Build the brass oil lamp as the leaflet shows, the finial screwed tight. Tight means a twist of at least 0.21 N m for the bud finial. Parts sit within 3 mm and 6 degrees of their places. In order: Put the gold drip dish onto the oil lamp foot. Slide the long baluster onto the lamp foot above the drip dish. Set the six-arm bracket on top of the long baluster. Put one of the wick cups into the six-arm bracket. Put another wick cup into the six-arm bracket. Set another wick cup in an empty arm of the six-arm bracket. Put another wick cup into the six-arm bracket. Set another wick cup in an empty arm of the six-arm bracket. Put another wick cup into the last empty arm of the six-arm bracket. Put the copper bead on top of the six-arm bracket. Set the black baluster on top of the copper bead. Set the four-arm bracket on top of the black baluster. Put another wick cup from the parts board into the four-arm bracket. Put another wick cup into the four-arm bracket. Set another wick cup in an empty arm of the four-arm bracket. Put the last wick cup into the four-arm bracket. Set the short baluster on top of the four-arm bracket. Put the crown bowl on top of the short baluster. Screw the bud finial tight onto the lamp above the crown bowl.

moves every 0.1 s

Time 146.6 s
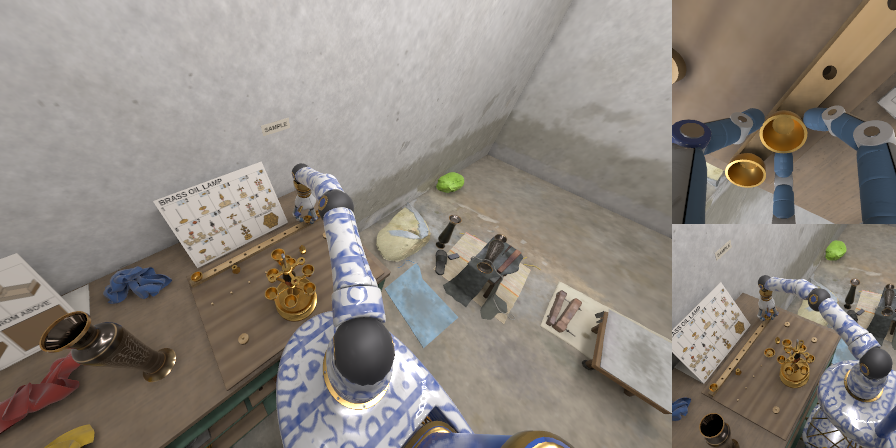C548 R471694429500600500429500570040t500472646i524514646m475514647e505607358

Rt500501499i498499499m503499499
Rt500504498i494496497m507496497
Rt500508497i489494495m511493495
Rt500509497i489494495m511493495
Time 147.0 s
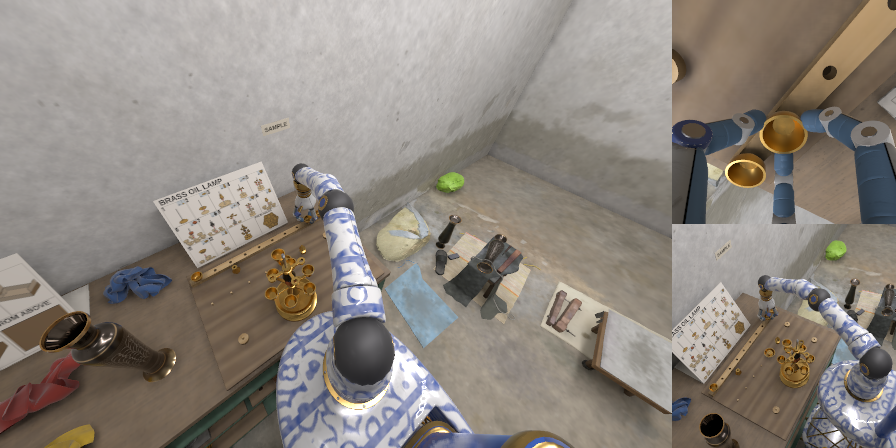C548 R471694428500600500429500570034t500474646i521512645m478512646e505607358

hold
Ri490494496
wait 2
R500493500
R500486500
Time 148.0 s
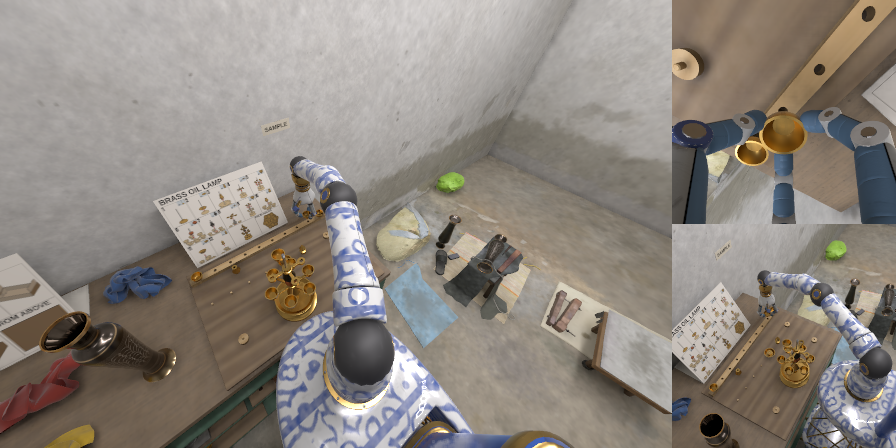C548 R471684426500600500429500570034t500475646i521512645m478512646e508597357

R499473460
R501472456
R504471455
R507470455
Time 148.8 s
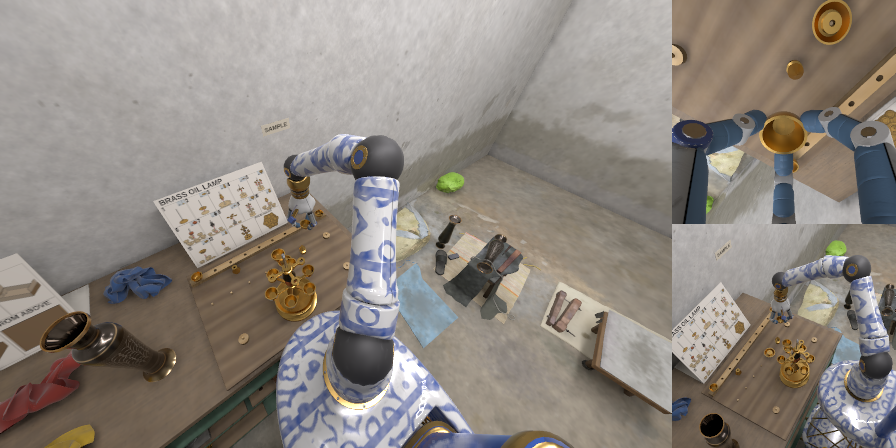C548 R476659389500600501429499570034t500475646i521512645m478512646e525557336

R517470459
R518471460
R519471459
R519470459e505473450
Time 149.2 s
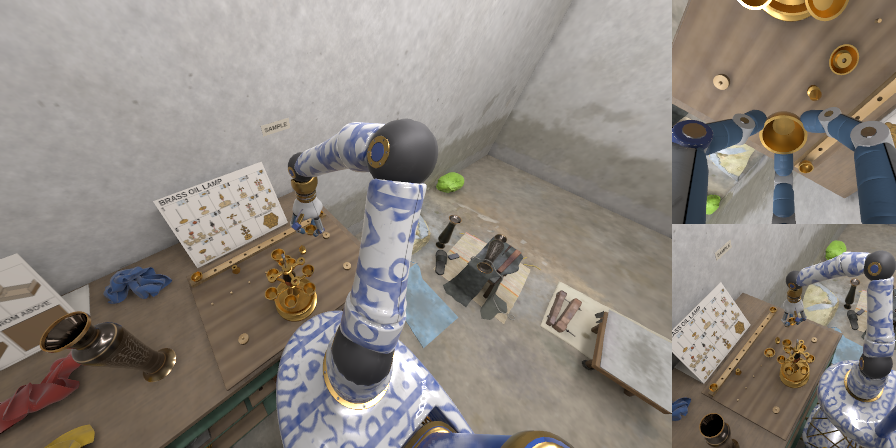C548 R484647372500600501429499570034t500475646i521512645m478512646e528542317

R519471459
R518472458
R513475456
R508479455498500499500e433489425
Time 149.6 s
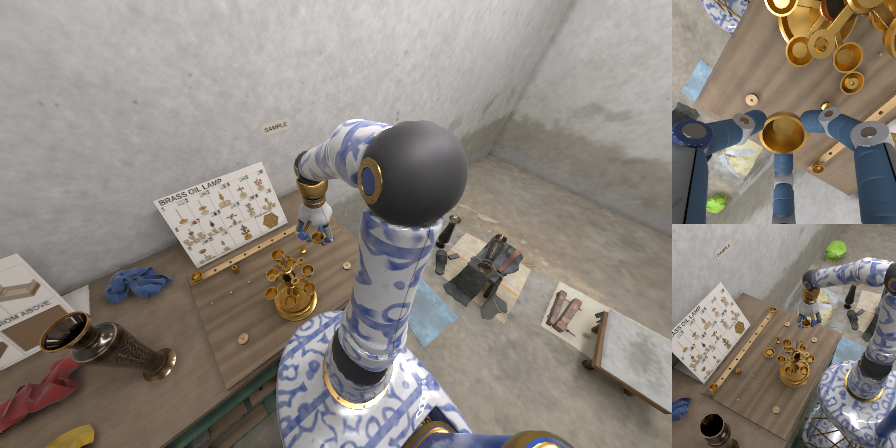C548 R491635354499600501429499570034t500475646i521512645m478512646e519531288

R498483454
R486487453
R475495456t500509497i491494497m510493496
R468502462e481512461
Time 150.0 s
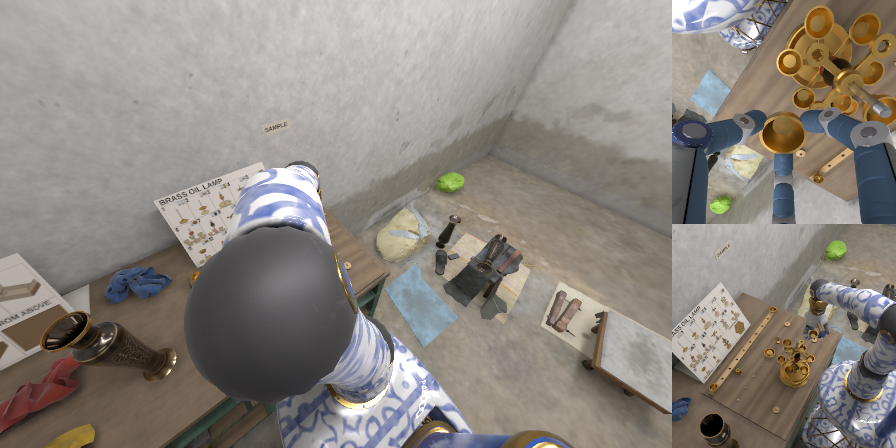C548 R487630334501600501429500570034t500475646i521512645m478512646e495534260

R469506472e489509475
R475508481e495505488
R486505490
R494501497
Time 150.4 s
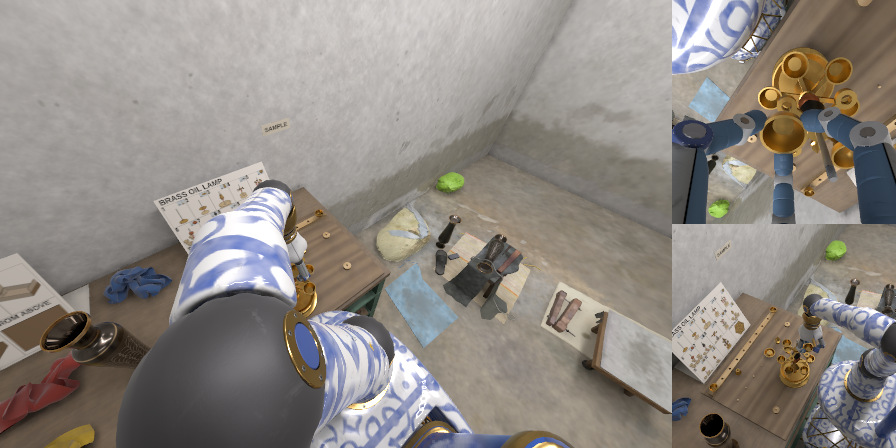C548 R477633325501600500429501570034t500475646i521512646m478512646e492537252

hold
hold
R500507501500500501500
R500514501
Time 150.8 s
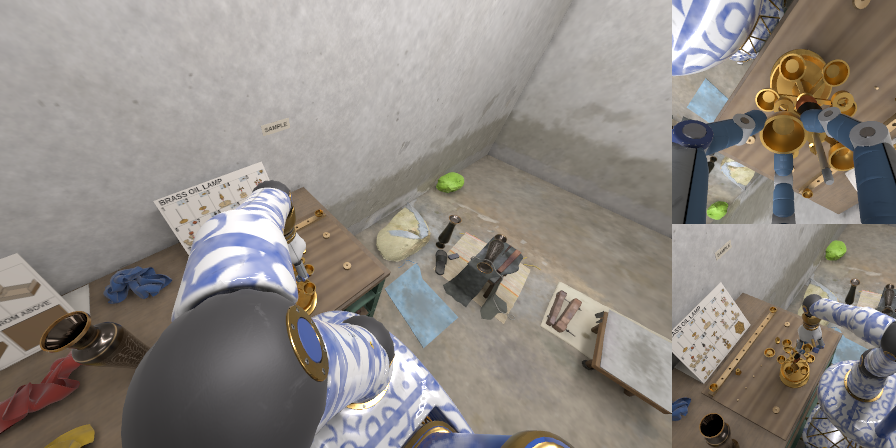C548 R476634325500600500429500570034t500475646i521512646m478512646e492537253

R500514501500500501500
R500511500
R500510500
R500509500
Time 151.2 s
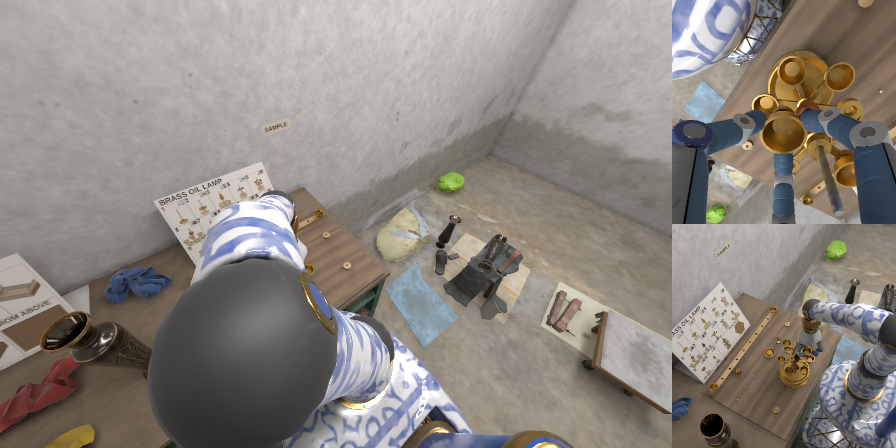C548 R476639325499600499429500570034t500475646i521512646m478512646e494535258

R500505500
R500501500
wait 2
R500500500t500506498i493495497m508494497
Rt500502499i498498499m503498499
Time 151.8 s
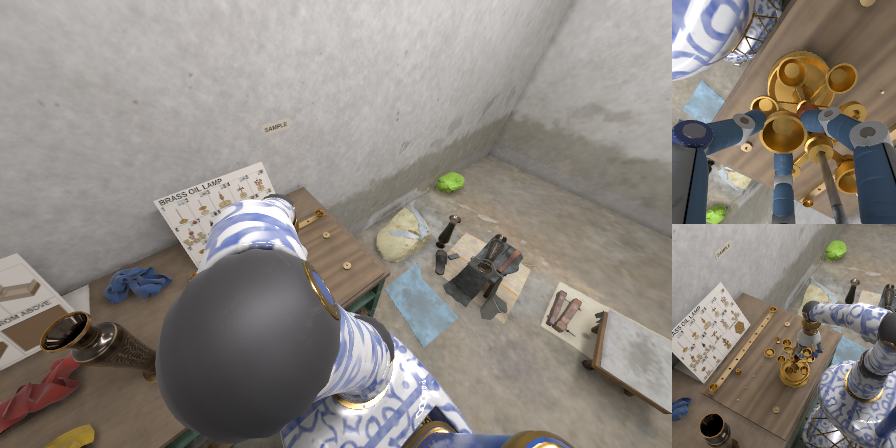C548 R476641325499600500429500570035t500474646i522512646m478512646e494535258

Rt500499500i501500500m500501500
Rt500499500i501501500m499501500
Rt500499500i501501500m498501500
Rt500498500i502501500m498501500
Rt500497500i503502500m497501500
Ri503502500
Rt500498500i503502500m498501500
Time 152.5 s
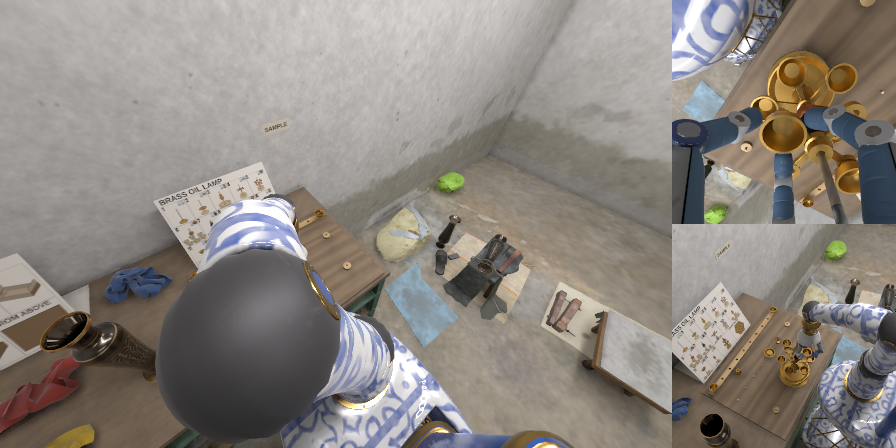C548 R476641325499600500429500570043t500470646i525514646m474514646e494535258

Rm499501500
R500498500t500499500m499501500
R500490500m499501500e496503492
R500481501499500501500e497503489
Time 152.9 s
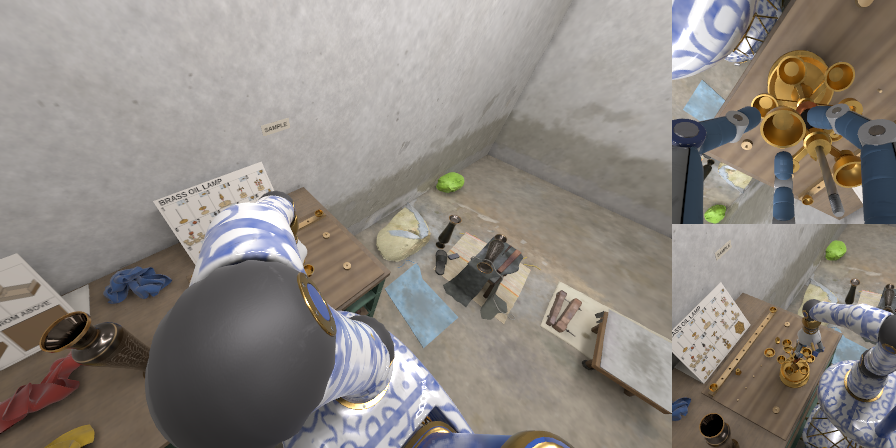C548 R476638325499600500429500570047t500469646i527516646m473515646e493536257

R501477503495500505500e507497502
R500475508491500510500e516492518
R494470515490500511500e519490528
R483467520491500510500e521490533
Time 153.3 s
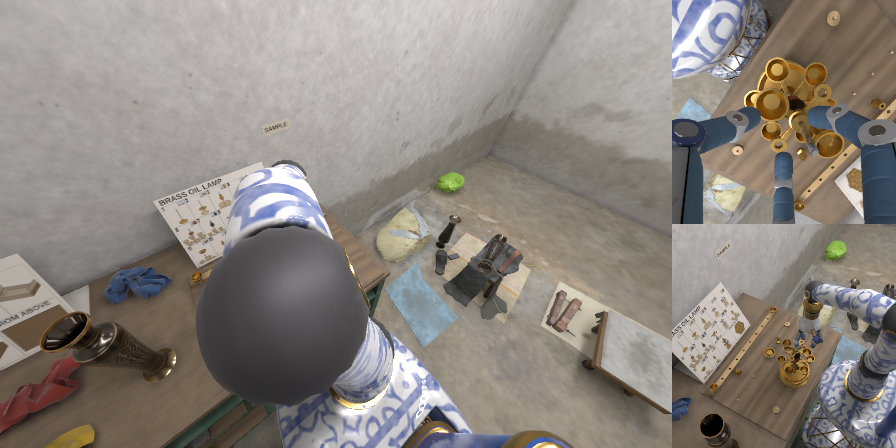C548 R473626329486598488429498570047t500469646i527516646m472516646e498533262

R470476521493500508500
R459488521496500505500
R454499519498500504500
R451507516500500505500
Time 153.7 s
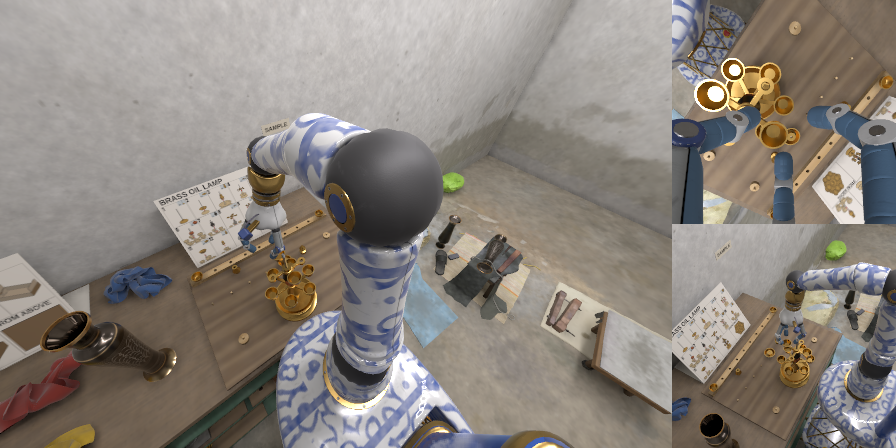C548 R459622336481596482429499570047t500469646i527516646m472516646e515531286

R449514515501501505500
R448520512502501503500
R450523510503501502500
R453525510503501503500
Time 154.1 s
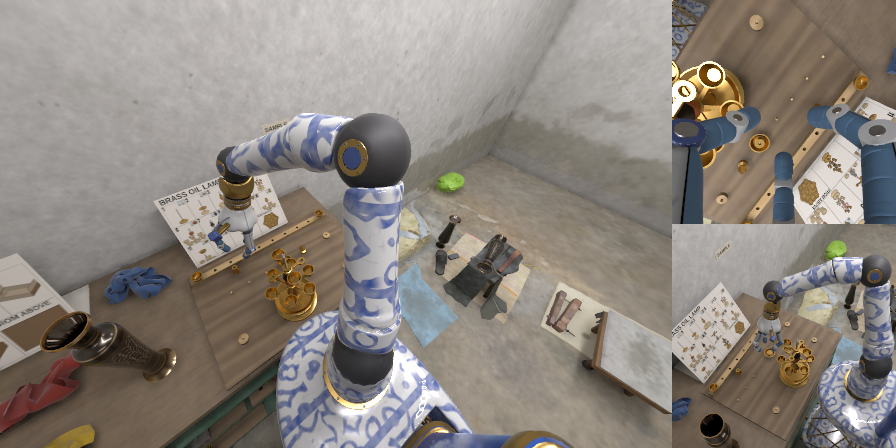C548 R435631342477596484429495571047t500469646i527516646m472516646e517539312

R454526509504501503500
R454528508504501502500
R454529507504502502500
R456530508504502501500
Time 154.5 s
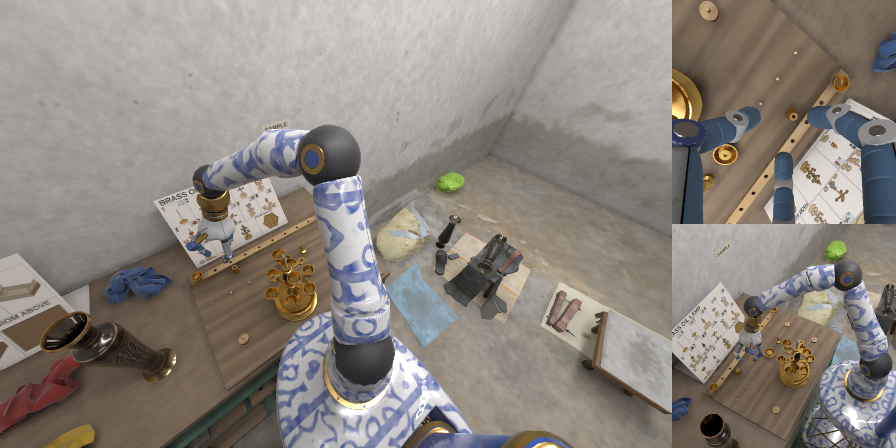C548 R418642345476596488430492571047t500469646i527516646m472516646e503548325

R457531508505501501500
R457531507505501501500
R457532506505501501500
R458533507505501500500
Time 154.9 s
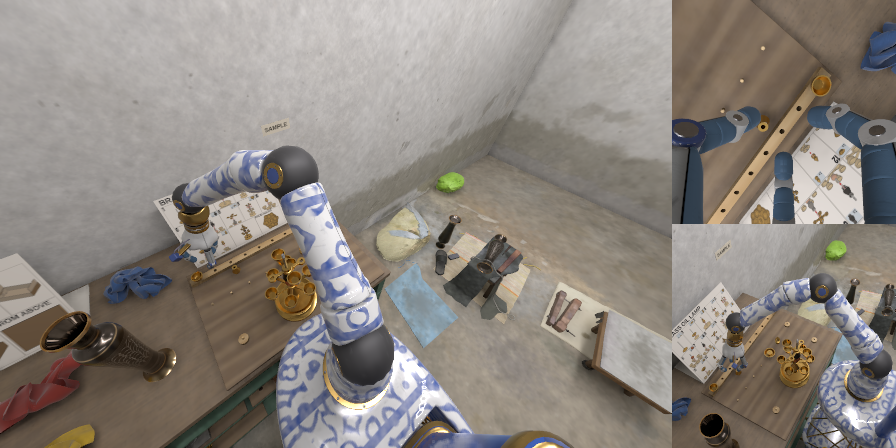C548 R397657349476597494431487571047t500469646i527516646m472516646e485560331

R458534507505501500500
R459535506506500499500
R460536506507500498500
R462535506508501497500
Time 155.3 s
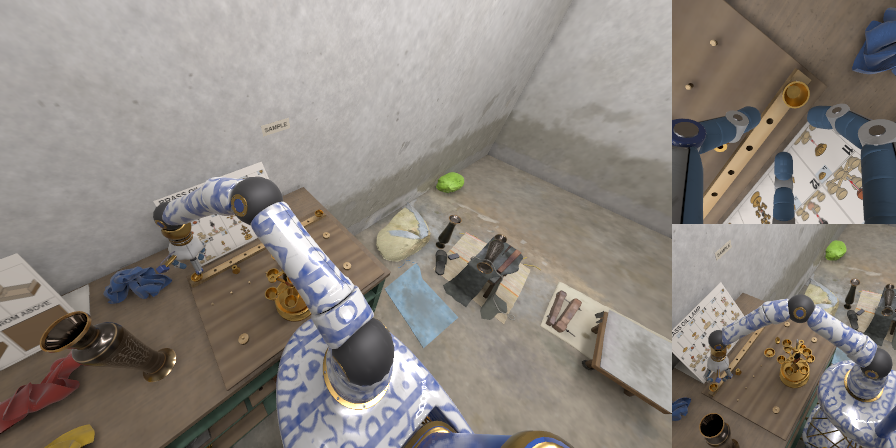C548 R380673352480598501431485570047t500469646i527516646m472516646e467576330

R470529504509501494500
R479522502509500493500
R489512500507500495500
R496504500
